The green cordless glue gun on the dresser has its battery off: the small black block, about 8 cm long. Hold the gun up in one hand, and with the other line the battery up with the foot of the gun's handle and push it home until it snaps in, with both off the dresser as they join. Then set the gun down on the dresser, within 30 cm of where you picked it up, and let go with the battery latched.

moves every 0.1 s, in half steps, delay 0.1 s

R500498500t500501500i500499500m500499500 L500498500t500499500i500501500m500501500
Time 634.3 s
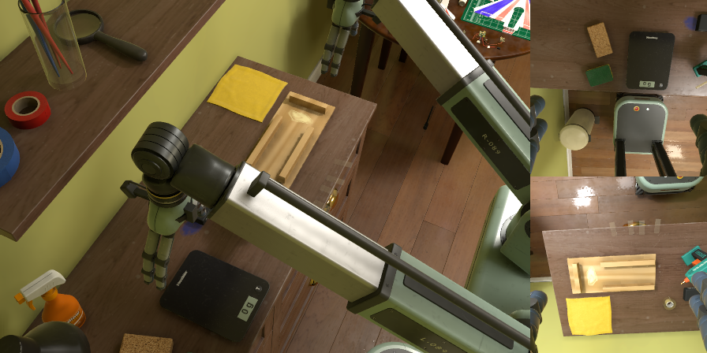C553 R544722510500600500456500410126t500425646i512574647m488574647e559670493 L465713377500600500544500590126t500575645i512426647m488426647e486663369

R498500498t500512500i500488500m500488500 L505506511500504500500t500488500i500512500m500512500
R497504496500500502500t500507502i500496501m500496501 L512520530500512500500t500488500i500512500m500512500
R493506493502500502500t500518504i500487503m500487503 L523538555500520500500t500490500i500511500m500511500
R493508493502500502500t500501499i500497499m500497499 L532552579500528500500t500493500i500511500m500511500
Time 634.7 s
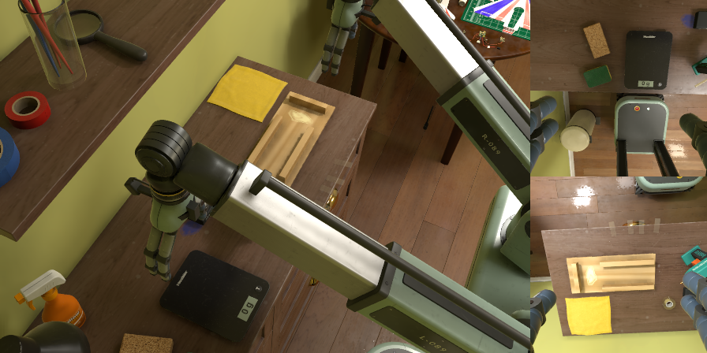C553 R543722510499600500456500410113t500436648i512566648m488566648e559671493 L467717382500600500549500587107t500563646i512439647m488439647e488666373

R489510493501500504500i500499498m500499498 L539560592500532500500t500494500i500511500m500511500
R487512490501500504500t500495497i500501498m500501498 L540566598500536500500t500494500i500511500m500511500
R485514488503500506500t500502500i500498500m500498500 L540566598500536500500t500494500i500511500m500511500
R486516486503500506500t500519502i500485502m500485502 L540568600502536500500t500493500i500511500m500511500
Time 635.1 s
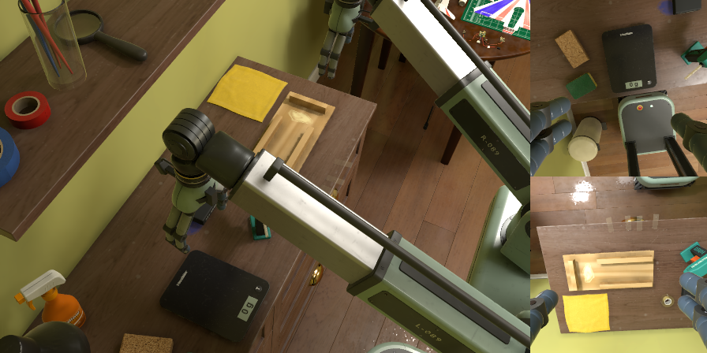C553 R541725508497600501456500410109t500436646i512562647m488562647e559673490 L474728399500600499566501575086t500555646i512452647m488452647e494676388

R484518486503500506500t500503500i500499500m500499500 L542566600502536500500t500492500i500510500m500510500
R482520486503500506500t500496498i500504499m500504499 L542566600502536500500t500491500i500505500m500505500
R480522485503500506500t500491498 L542566598500536500500t500491500i500504500m500504500
R480522483503500506500 L540566598500536500500t500491500
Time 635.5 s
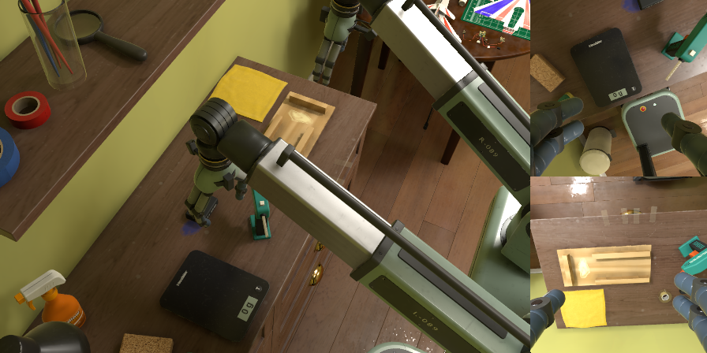C553 R538729506493600504456500410105t500439646i512561647m488561647e558677487 L481741417500600500581500558068t500545646i512461647m488461647e501686403

R480522483503500506500 L540566598500536500500t500499499i500505499m500505499
R480520483503500506500 L540566600502534500500t500487498i500513498m500513498
R482518486503500506500 L542566598502534500500t500494499i500504499m500504499
R484518486503500506500 L542566598502536500500t500499500i500496500m500496500
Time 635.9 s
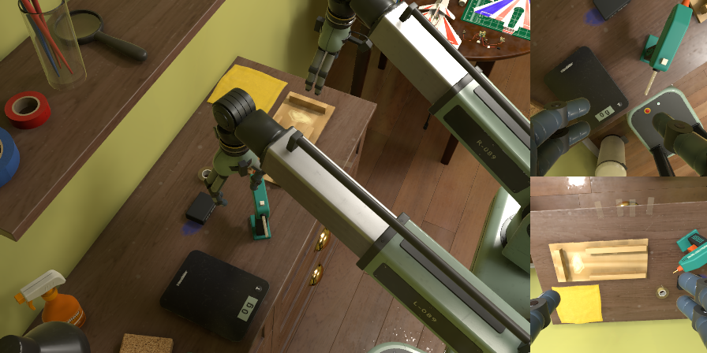C553 R534733503488599506456500410107t500437646i512562647m488562647e558680483 L489755438500600500593500536049t500535645i512469646m488469646e506696418

R485516488503500506500 L540568596500534500500
R487514488 L538570594500532500500i500495501m500495501
R489510491501500504500 L534574583500526498500t500502500
R491508493501500504500 L528580568502520498500
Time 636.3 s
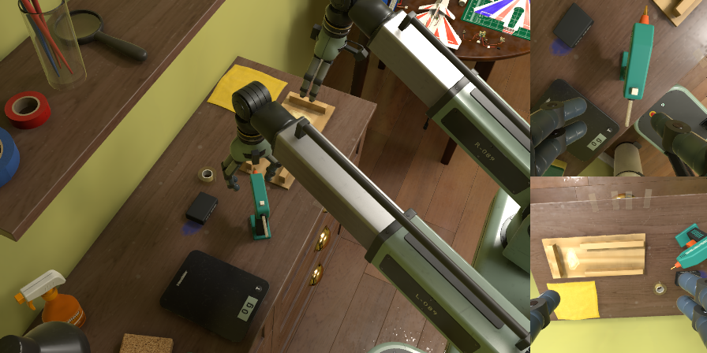C553 R531736502486599507456500410107t500437646i512562647m488562647e557683481 L496766452500600499598500519059t500538645i512462647m488462647e512707434

R493506493 L520576549
R493504493502500502500 L514564532
R495502495 L508544517
hold
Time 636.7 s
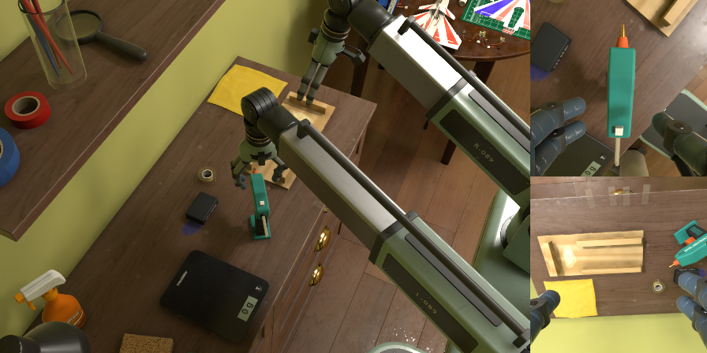C553 R530737501484598508456500410108t500437646i512562647m488562647e557684480 L498779460500600500599500515060t500539645i512462647m488462647e514718440

R500500498 L502506502
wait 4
L500496498
R500496498
L498496498
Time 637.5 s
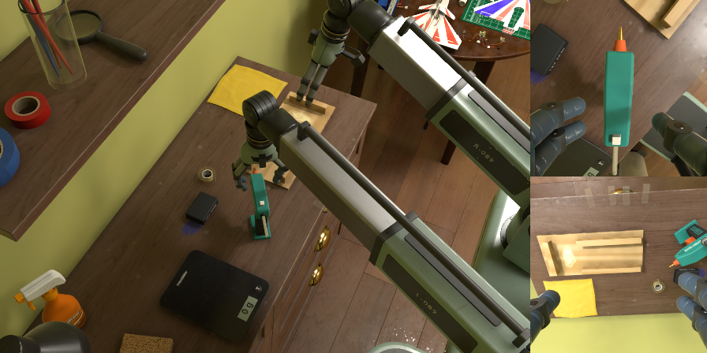C553 R530737501484598508456500410108t500437646i512562647m488562647e557685479 L499779460500600500599500515060t500539645i512462647m488462647e514718440

L498496498
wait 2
L500502498t500499500i500501500m500501500
L502518500t500495500i500505500m500505500
L502536500500500502500
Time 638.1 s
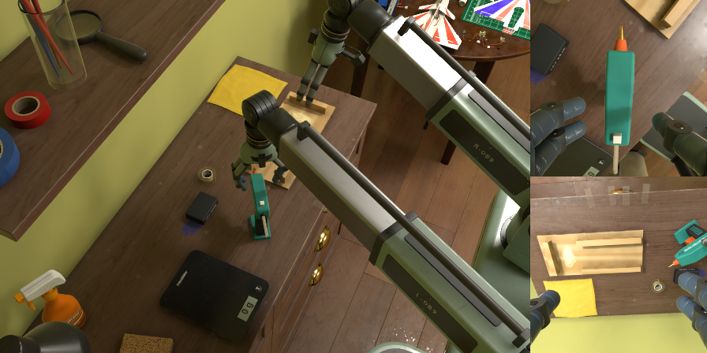C553 R530737501484598508456500410108t500437646i512562647m488562647e557684479 L498780460500600500599500515059t500539645i512463647m488463647e514719440

L504548501t500495500i500505500m500505500
L502550500t500495500i500505500m500505500
L502546500t500495500i500505500m500505500
L500540500t500495500i500505500m500505500
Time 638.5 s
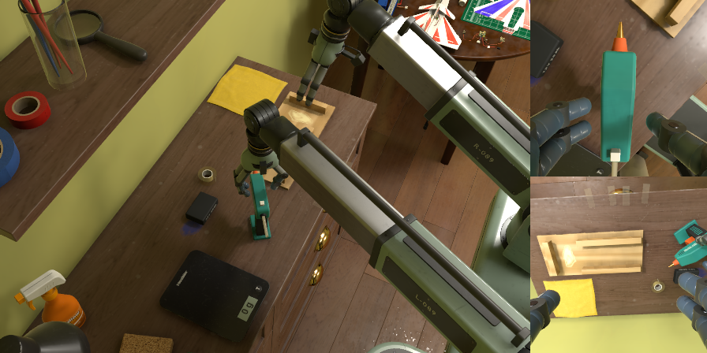C553 R530737501484598508456500410108t500437646i512562647m488562647e557684479 L499788460500600500599500515046t500532645i512469647m488469647e514727440

L500526498t500495500i500505500m500505500
L500510498t500495500i500505500m500505500
Lt500495500i500505500m500505500
Lt500495500i500505500m500505500
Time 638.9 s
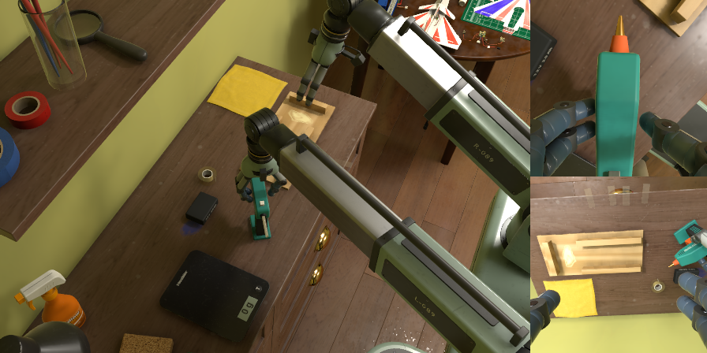C553 R530737501484598508456500410108t500437646i512562647m488562647e557684479 L499792460500600500599500515034t500526645i512474647m488475647e514730440

Lt500495500i500506500m500505500
Lt500501500i500501500m500502500
Lt500488496i500510497m500510497
Lt500474488i500520492m500520492
Lt500465481i500527488m500527488
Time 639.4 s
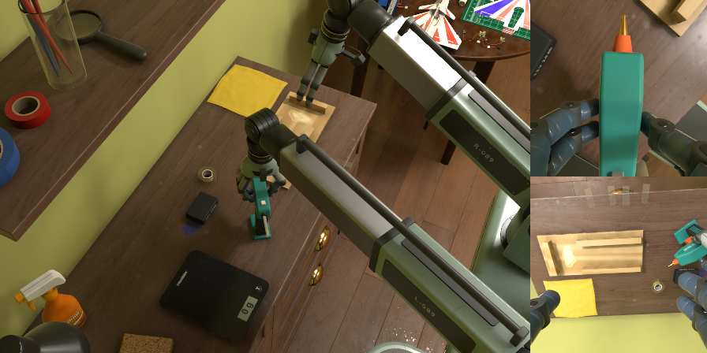C553 R530737501484598508456500410108t500437646i512562647m488562647e557684479 L499792460500600500599501515027t500523645i512478647m488478647e515730440

Lt500467482
Li500527488m500527488
Lt500468483
hold
R497500496 L500494498
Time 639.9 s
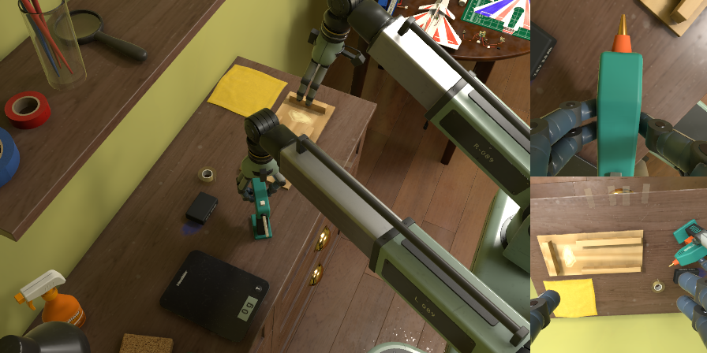C553 R530737501484598508456500410108t500437646i512562647m488562647e557684479 L499793460499600500599501515025t500521644i512479646m488479646e515730440

R485514488501500504500 L495472493
R469534476503500506500 L488448486
R449556461505500511500 L471422472
R434572449505500511500 L457410458500502500500
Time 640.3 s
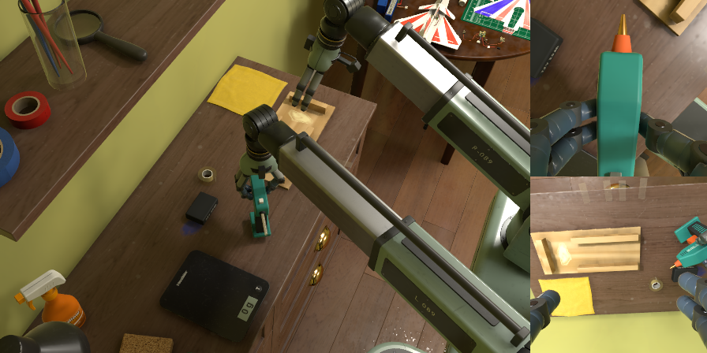C553 R525742497481598509456500410108t500437646i512562647m488562647e555689476 L497785458499600500599501515025t500521644i512479646m488479646e513723438

R427582444506500513500 L437418439
R423584442506500515500 L425430428500504502500
R423584442508500515500 L416442419
R423584442506500515500 L414446416498504502500
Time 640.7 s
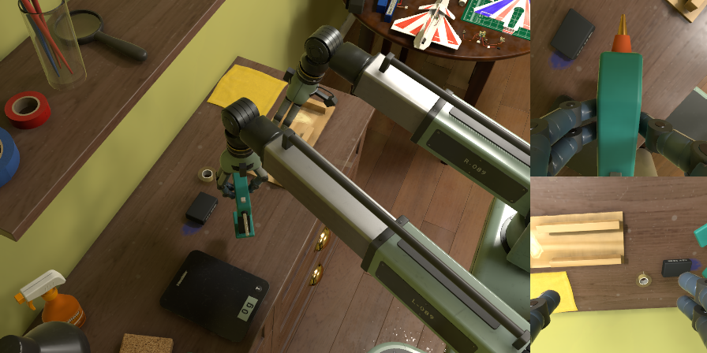C553 R511758487473595513456500410108t500437646i512562647m488562647e548703465 L484772446499600500599501513025t500521644i512479646m488479646e503712428

R425584442506500515500 L416450417498504502500
R425584442506500515500 L419452421
R423586442508500515500 L432460433500504502500
R423586444508500515500 L450470449
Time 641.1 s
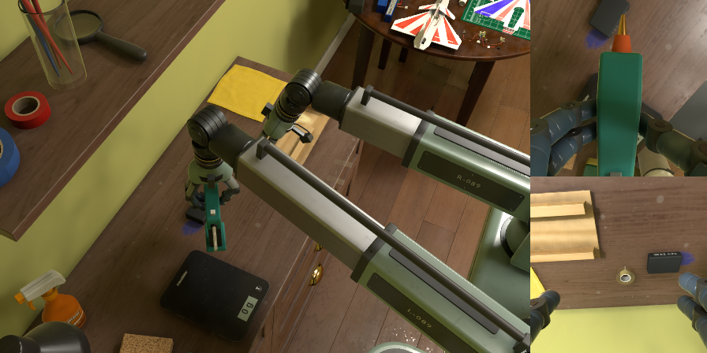C553 R497774477465592517456500410108t500437646i512562647m488562647e540718455 L470764432498600500599502511025t500521644i512479646m488479646e490705417

R423586444506498515500 L471482472500502502500
R425584444506498515500
R424584446506500515500
R426584452506500515500
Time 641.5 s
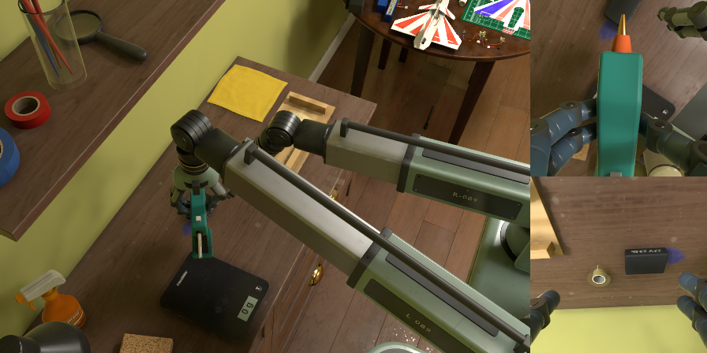C553 R482789468457588521456500410108t500437646i512562647m488562647e532733446 L466762429497600500599503510025t500521644i512479646m488479646e487704414

R425584468505500511500
R429580485503500508500
R441566501
R457548509
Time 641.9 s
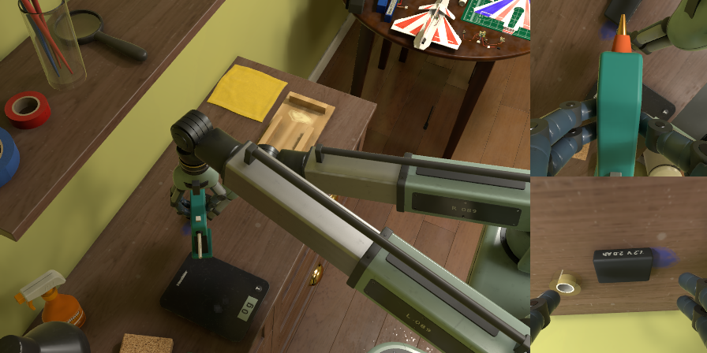C553 R469804464453585523456500410108t500437646i512562647m488562647e522747442 L466762429497600500599503510025t500521644i512479646m488479646e487704414

R475526509
hold
R500500502 L500496498
hold
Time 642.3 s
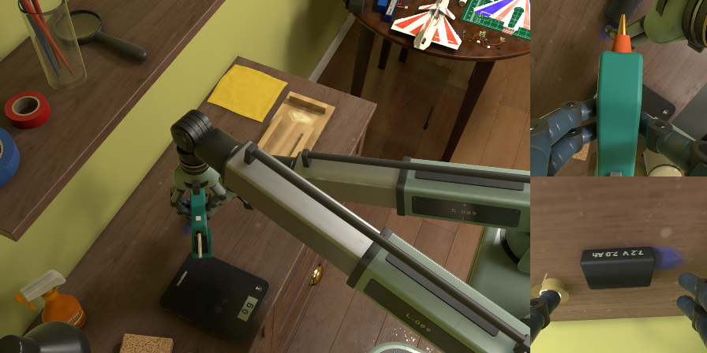C553 R466808465452585523456500410108t500437646i512562647m488562647e518750443 L466762429497600500599503510025t500521644i512479646m488479646e487704414

hold
hold
R500498500
L502498500
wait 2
R494514503t500506500i500495500m500495500 L502496500
R487530506500498500500
